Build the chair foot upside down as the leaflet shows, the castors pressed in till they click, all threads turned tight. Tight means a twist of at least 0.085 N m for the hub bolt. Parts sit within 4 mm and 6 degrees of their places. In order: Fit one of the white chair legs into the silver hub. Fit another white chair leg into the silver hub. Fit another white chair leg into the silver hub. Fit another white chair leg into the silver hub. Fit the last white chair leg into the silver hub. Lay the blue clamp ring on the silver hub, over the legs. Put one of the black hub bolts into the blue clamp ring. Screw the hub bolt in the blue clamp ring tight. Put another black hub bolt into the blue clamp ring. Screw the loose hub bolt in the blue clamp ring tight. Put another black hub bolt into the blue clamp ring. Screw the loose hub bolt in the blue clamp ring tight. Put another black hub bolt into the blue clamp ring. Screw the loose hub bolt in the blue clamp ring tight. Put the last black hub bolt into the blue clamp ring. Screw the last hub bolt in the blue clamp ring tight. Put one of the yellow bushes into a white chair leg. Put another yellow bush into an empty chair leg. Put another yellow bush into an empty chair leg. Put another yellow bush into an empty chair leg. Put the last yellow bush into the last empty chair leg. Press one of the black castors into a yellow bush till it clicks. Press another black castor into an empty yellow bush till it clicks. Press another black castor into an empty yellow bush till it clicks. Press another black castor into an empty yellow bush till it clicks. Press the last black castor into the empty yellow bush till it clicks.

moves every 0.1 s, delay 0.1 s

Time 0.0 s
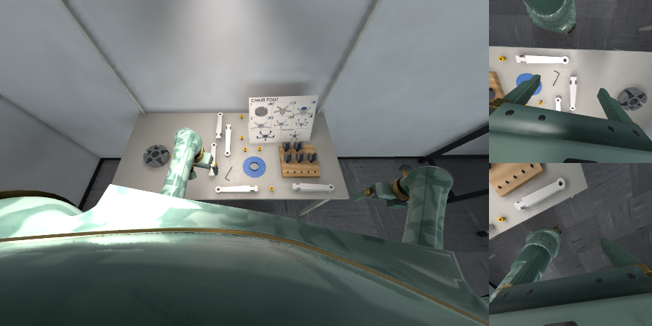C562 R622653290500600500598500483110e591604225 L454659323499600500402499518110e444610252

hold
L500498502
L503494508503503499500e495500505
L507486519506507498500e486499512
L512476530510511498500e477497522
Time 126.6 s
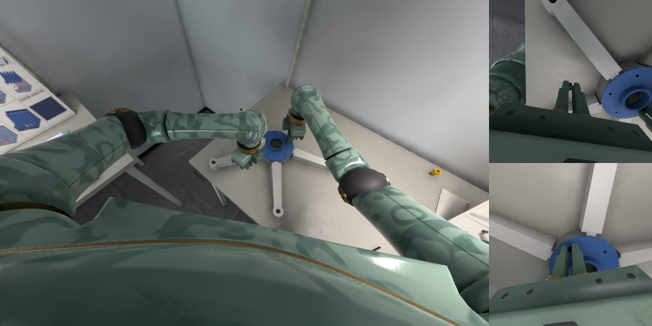C562 R546639350501600499492499400008e566585281 L502632317500600500565500576008e431573311

R500498501501514500510
R500498501501502500508
hold
hold
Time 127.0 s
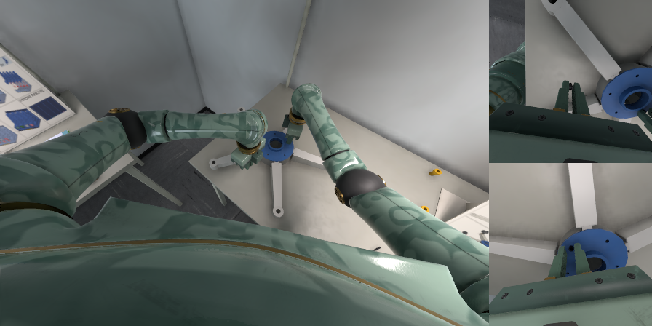C562 R546638350500600500471500404016e565586280 L502632317500600500565500576008e431573310

R500500499500496500500
R500500499500477500500
R500500500500456500500
R500500500500444500500
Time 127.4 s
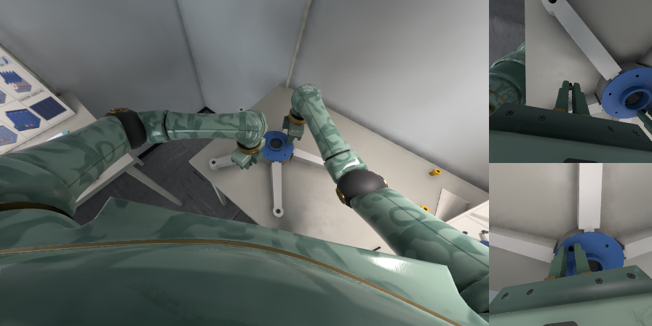C562 R546638350500600500492501400016e565586280 L502632317500600500565500576008e431573310

R500500499500442499500e512494504
R500499499500442499500
R500499499499442500500
R500500499499442500500
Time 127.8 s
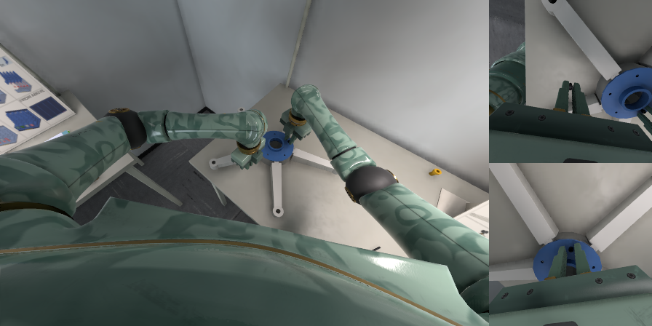C562 R546639350501600501569500428016e570584281 L502633317500600500565500576008e431573310

R500499500499442500500
R500499500500442500500
R500500500500443500500
R500500499500442500500
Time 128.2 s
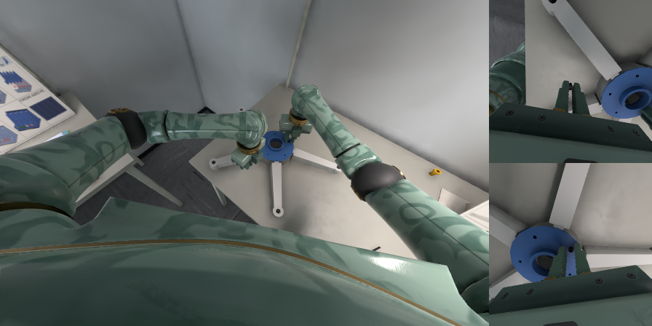C562 R546639350500600501599499513016e573582282 L502633317500600500565500576008e431573310

R500499499499442500500
R500499500499443499500
R500500500500443499500
R500500500500442500500
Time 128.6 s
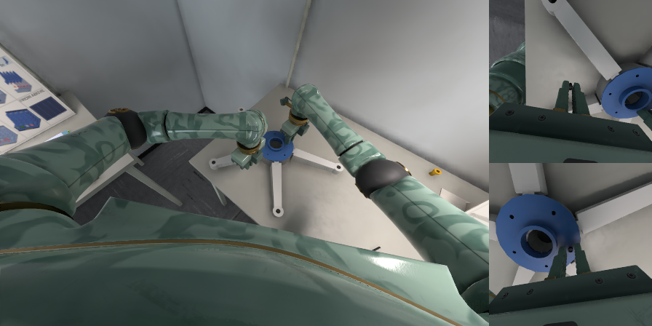C562 R546639350501600500565500576016e574580283 L502633317500600500565500576008e431573310

R500499499500442500500
R500499499500443500500
R500500499500442500500
R500500500500442500500
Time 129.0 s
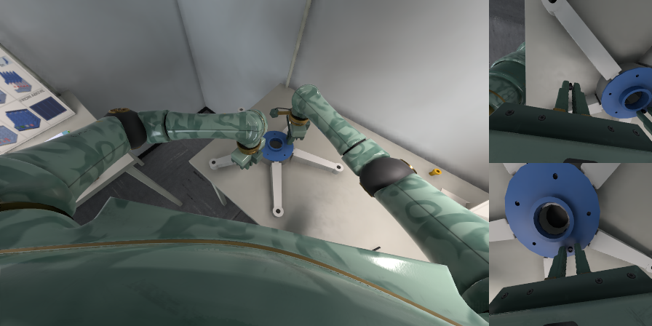C562 R546639350500600500477500597016e576579284 L502633317500600500565500576008e431573310

R500499500500442499500
R500499500500443499500
R500500499500443500500
R500500499499443500500
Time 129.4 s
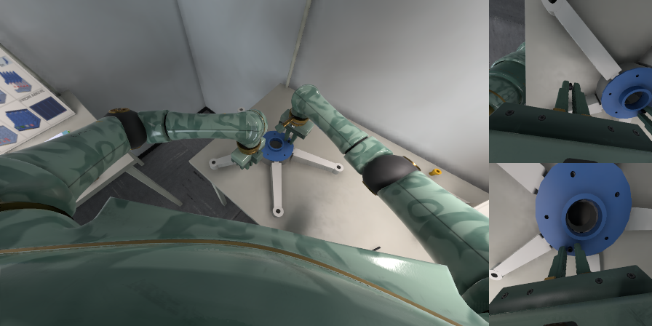C562 R546639350501600501417500557016e577578285 L502633317500600500565500576008e431573310

R500499500500443500500
R500499500500443500500
R500499500500446500500
R500500499500465500500
